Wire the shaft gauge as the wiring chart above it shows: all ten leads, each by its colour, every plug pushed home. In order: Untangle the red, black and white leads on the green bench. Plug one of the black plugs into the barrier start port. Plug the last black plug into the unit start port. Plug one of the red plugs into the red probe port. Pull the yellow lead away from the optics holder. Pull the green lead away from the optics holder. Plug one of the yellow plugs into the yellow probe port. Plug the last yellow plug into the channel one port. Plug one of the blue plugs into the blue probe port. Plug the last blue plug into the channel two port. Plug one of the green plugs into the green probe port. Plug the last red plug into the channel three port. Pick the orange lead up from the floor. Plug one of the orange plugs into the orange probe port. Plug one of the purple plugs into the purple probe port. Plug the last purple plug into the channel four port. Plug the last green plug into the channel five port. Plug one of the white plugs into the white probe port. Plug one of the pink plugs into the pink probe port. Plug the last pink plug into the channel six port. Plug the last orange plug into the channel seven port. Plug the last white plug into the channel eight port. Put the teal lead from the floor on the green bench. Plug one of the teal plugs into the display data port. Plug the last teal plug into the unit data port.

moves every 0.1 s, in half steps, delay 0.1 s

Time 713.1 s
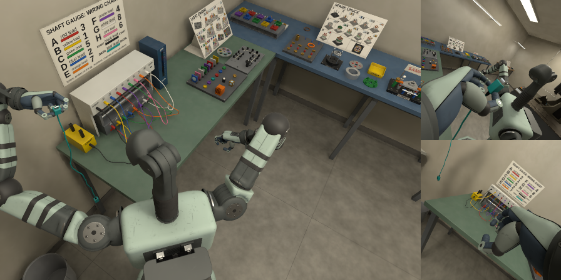C552 R534750437458591493417466545014t514521590i514558591m506537562r492534555e568664396 L409649381572518432431500427007t515475591i515449592m506462553r492464547e366698343

hold
Lt499494497i502508496
hold
hold
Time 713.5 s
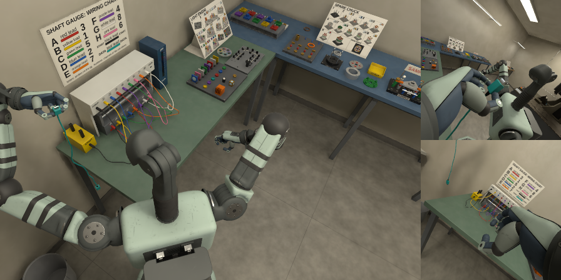C552 R534750437458591493417466545014t514521590i514558591m506537562r492534555e568664396 L409649381572518432431500427007t514475591i516449592m506462553r492464547e366698343

hold
hold
hold
hold
